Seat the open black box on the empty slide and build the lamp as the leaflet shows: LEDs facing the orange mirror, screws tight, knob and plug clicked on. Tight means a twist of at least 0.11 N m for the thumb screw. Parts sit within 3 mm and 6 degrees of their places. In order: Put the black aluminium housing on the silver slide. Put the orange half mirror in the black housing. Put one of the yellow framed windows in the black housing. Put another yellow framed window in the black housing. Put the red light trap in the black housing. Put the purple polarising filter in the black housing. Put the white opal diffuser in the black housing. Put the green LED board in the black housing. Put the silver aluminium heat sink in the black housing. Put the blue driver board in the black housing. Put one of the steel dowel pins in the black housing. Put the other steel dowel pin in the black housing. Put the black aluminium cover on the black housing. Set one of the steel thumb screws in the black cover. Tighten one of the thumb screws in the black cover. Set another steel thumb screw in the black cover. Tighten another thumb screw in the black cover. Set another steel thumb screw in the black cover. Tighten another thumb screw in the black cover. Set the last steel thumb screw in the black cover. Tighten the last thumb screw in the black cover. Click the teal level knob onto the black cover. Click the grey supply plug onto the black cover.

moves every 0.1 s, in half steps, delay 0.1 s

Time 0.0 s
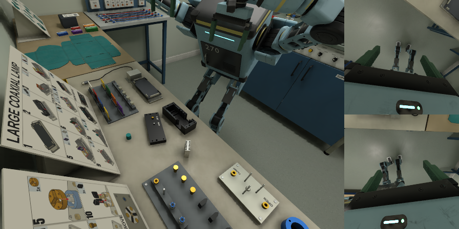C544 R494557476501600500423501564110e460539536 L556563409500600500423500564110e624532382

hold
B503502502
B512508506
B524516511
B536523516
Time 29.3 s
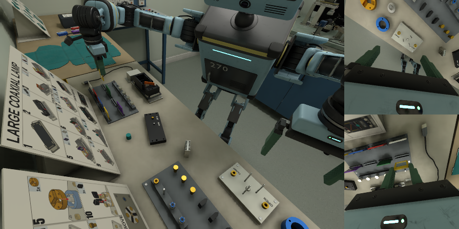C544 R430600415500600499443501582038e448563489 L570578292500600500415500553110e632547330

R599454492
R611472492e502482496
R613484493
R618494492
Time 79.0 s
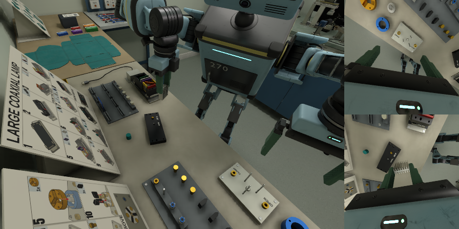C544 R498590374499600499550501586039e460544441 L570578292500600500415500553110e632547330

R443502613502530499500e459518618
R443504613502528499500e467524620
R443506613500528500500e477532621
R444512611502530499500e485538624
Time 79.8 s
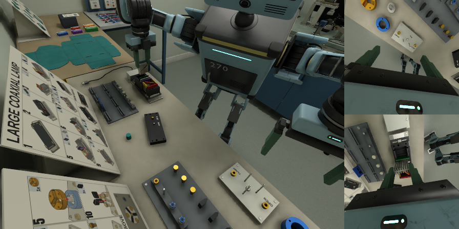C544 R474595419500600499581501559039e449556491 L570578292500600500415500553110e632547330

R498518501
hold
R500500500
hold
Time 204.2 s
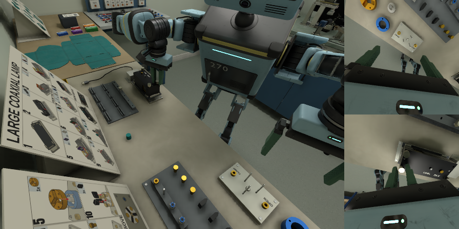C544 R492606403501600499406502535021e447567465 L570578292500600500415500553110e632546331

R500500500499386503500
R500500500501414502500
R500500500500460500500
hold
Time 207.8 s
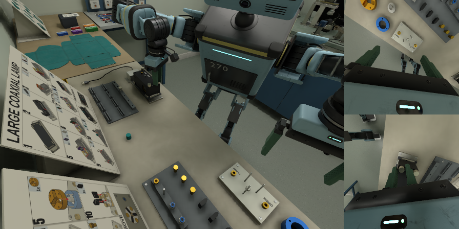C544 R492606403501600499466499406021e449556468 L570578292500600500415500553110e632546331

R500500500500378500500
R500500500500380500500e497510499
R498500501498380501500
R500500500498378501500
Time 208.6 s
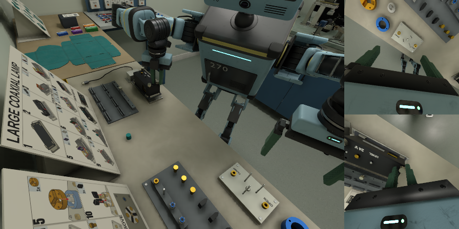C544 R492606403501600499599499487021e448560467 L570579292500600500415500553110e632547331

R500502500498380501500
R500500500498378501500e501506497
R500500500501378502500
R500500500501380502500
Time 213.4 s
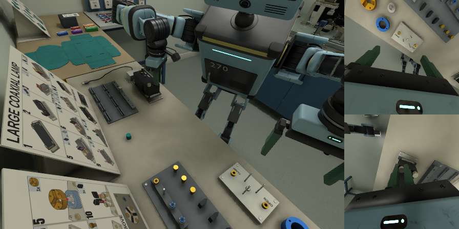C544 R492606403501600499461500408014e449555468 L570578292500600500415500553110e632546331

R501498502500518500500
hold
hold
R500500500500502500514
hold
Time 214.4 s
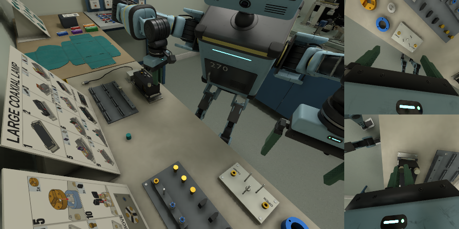C544 R492606403501600499442500419019e449555468 L570578292500600500415500553110e632546331

hold
R500496500
R500470500
R496448500500494500500
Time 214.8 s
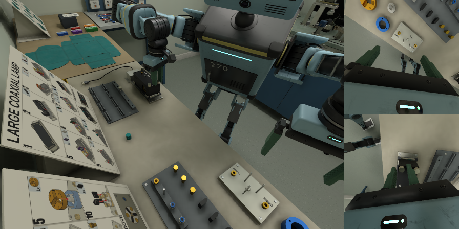C544 R492606403501600499442500419027e449554468 L570578292500600500415500553110e632546331

R476462502500460500500
R452490505502424499500
R440506504503408501500e493520527
R437510504501404502500e494520526
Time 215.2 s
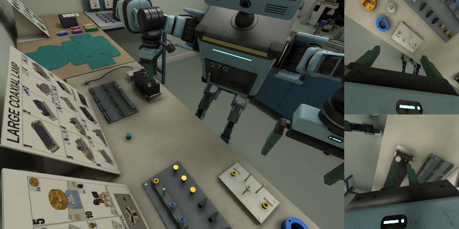C544 R487598404501600500467500406027e449554471 L570578292500600500415500553110e632546331

R440508504501404502500e494520526
R440508504500404500500e497516523
R439508503500404500500
R438508505501404502500
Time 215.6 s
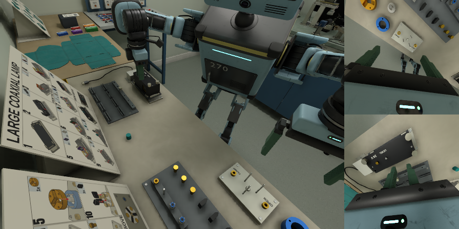C544 R472601404501600500545500411027e448558476 L570578292500600500415500553110e632546331

R440508504501404502500
R440506504498402501500
R440508504500402500500
R442512503500408500500e500508512
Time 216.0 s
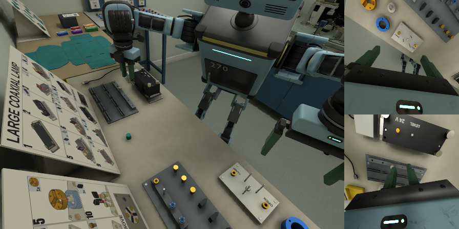C544 R459602405500600500593500462027e447562480 L570578292500600500415500553110e632546331

R453530502500424500500e500506512
R466546501498446501500e499514514
R482544501500470500500
R496532500
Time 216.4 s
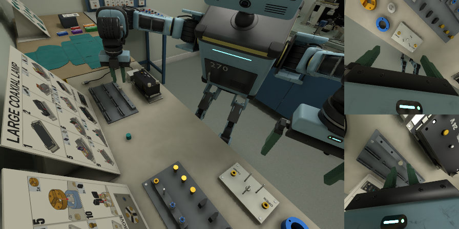C544 R450609406500600500599500511027e447565482 L570578292500600500415500553110e632546331

R502516499
hold
hold
hold
hold
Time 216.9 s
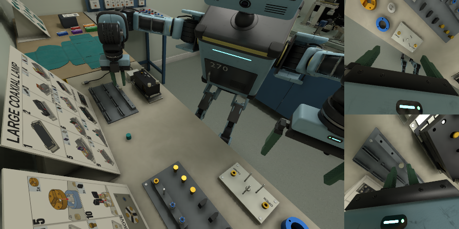C544 R450612406500600500599500513027e447566483 L570578292500600500415500553110e632546331

R498520501498500501500
R498538501
R498532501
R500516500500500500473
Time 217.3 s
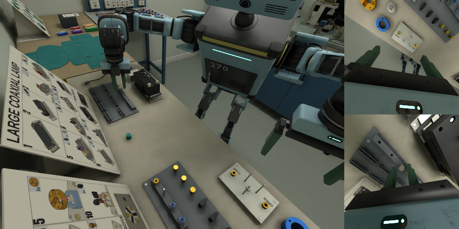C544 R450617406500600500599500513027e447568483 L570578292500600500415500553110e632546331

R500506500
hold
hold
R500498500
R500476500
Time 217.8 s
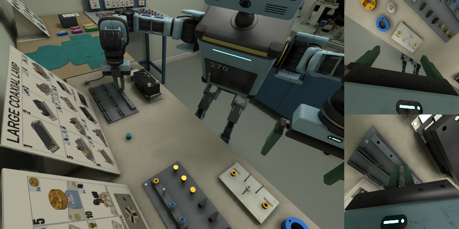C544 R450618406500600499599500513013e447568484 L570578292500600500415500553110e632546331

R500446500
R500412500500498500500
R503398501500492500500
R509422508500464500500
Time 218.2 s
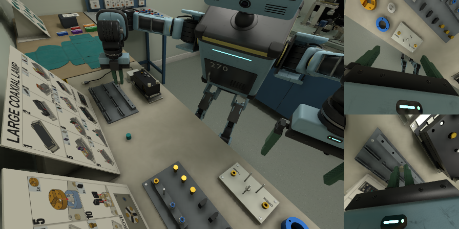C544 R449608406500600499599500513013e447566483 L570578292500600500415500553110e632546331

R513458515503436501500e502486508
R515484522503416501500e503490517
R517494522502406499500
R520498523502402499500
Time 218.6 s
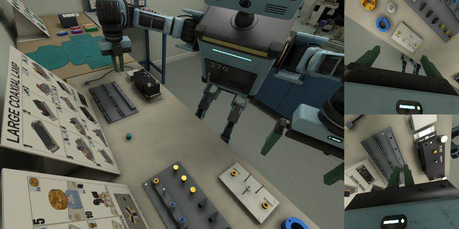C544 R452596409499600500585501552013e447562484 L570578292500600500415500553110e632546331

R518498524500402500500
R518496524500402500500
R518496524502404499500
R520498523502404499500e503502517
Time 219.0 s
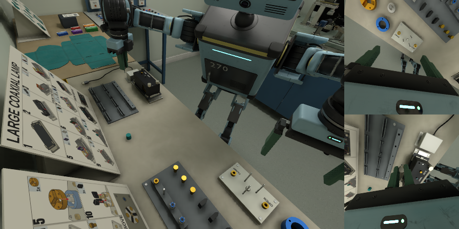C544 R456596414499600499528501596013e448564488 L570578292500600500415500553110e632546331

R519498521502402499500e504496519
R517496522501402502500
R518496524501402502500
R518496524502404499500
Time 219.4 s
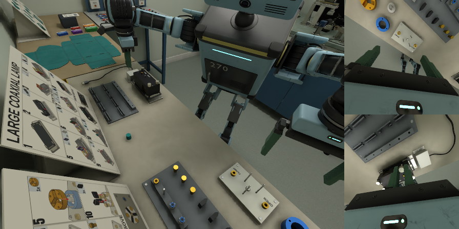C544 R460595419499600499457500590013e448564492 L570578292500600500415500553110e632546331

R519498521502404499500
R516508521503412501500
R515518519503424501500
R509524511502454499500
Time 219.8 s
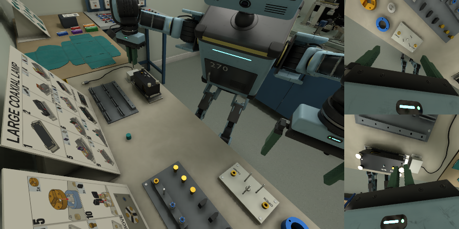C544 R464595424499600499409500542013e449566496 L570578292500600500415500553110e632546331

R502522503
R500514500
hold
hold
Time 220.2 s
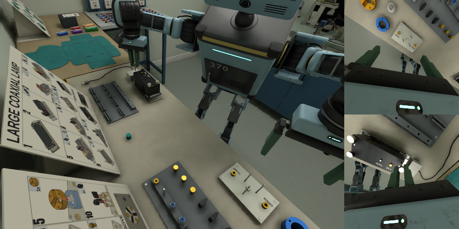C544 R465599425500600500403500523013e449567498 L570578292500600500415500553110e632546331

R500500500
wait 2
R499504498499464498500
R498508497501434497500e501498502
R498506497501450497500
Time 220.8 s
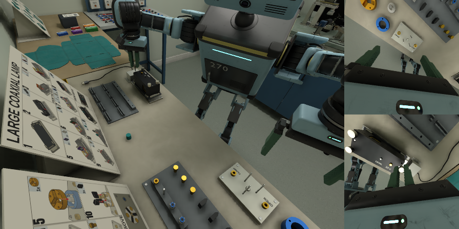C544 R465600425501600499400501505013e449568498 L570578292500600500415500553110e632546331

R499502498
hold
hold
R500506500
R500514500501500502500
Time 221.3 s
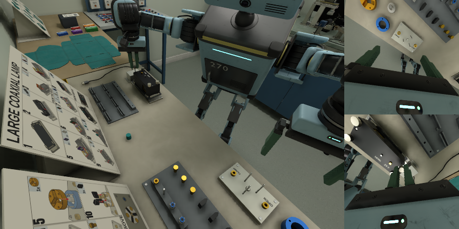C544 R465601425501600500400501491013e449567498 L570578292500600500415500553110e632546331

R500522500
R500524500
R500518500
R500510500
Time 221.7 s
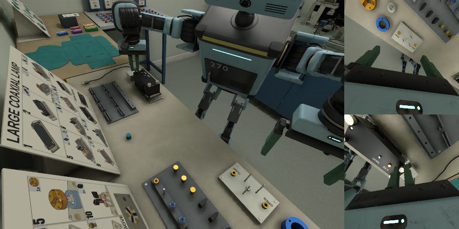C544 R465604425501600500400501491013e449568498 L570578292500600500415500553110e632546331

hold
hold
R500506500500548500500
R500506500500596500500
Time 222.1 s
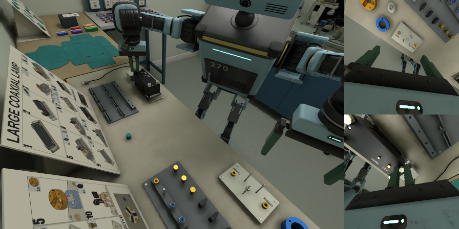C544 R465605425501600500400501495013e449569498 L570578292500600500415500553110e632546331

R500506500500614500500
R500506500500616500500
R500506500500618500500e501494502 Le501500502
R500506500501616502500
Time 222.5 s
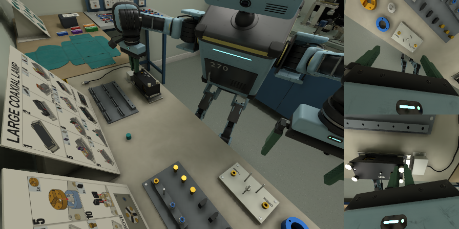C544 R465605425501600500429501570013e449569498 L570578292500600500415500553110e632546331

R500506500501616502500
R500506500500616500500
R500506500500616500500
R500506500500618500500e503496501
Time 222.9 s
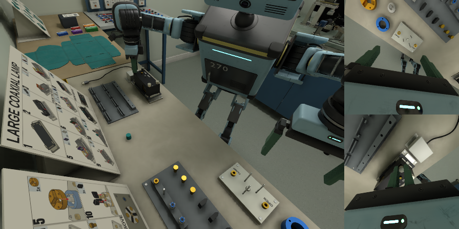C544 R465605425501600500507500600013e449568498 L570578292500600500415500553110e632546331

R500506500500618500500
R500506500501616502500
R500506500503616501500
R501506502500616500500
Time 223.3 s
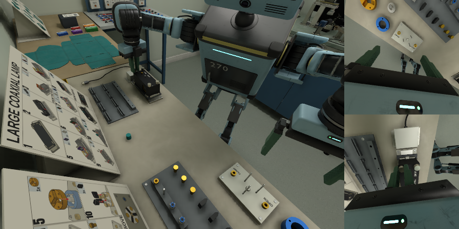C544 R465605425500600500580499560013e449568498 L570578292500600500415500553110e632546331

R501506502500616500500e502496503 Le500500500
R501506502500616500500
R501506502500618500500
R501506502502618499500
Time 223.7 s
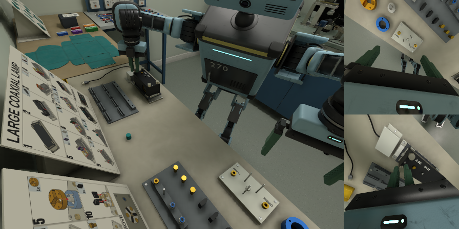C544 R465605425501600500598499479013e450568499 L570578292500600500415500553110e632546331

R501506502502616499500
R501506502503616501500e502496499
R501506502503616501500
R501504502500616500500
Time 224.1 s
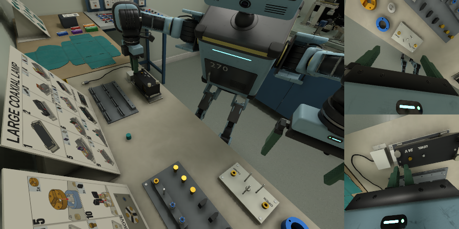C544 R465605425500600500548500412013e450567499 L570578292500600500415500553110e632546331

R501504502500616500500
R503504501502616499500
R503504501502616499500e501496502
R502504499502618499500
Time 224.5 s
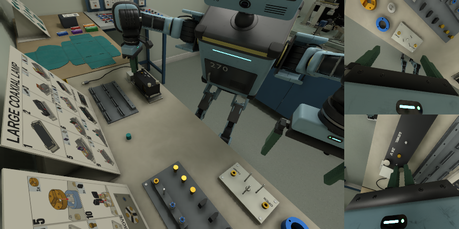C544 R465605425501600500466500406013e450568499 L570578292500600500415500553110e632546331

R502504499502614499510
R502504499502548499508
R500504500500458500500
R500500500500402500500e501496502
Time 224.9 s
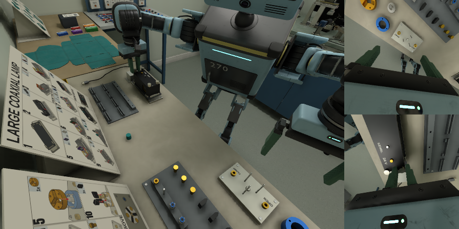C544 R465606424501600501425501434021e450567499 L570578292500600500415500553110e632546331

R501500502500386500500
R500500500499384498500
R500502500501386497500
R500500500500386500500
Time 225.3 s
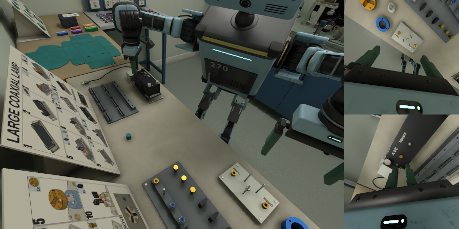C544 R465606425501600500498500400021e450567499 L570578292500600500415500553110e632546331

R500500500500384500500
R500498500499384498500e502498503
R500500500499386498500
R498500501500386500500
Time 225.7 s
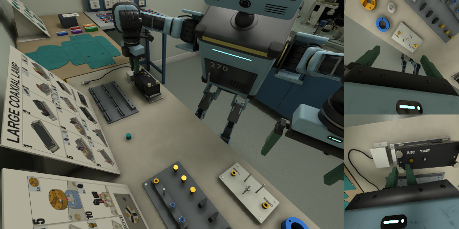C544 R465606425501600501574499433021e449568499 L570578292500600500415500553110e632546331

R500500500500384500500
R500500500499384498500e502498503
R500500500499386498500
R500500500499386498500
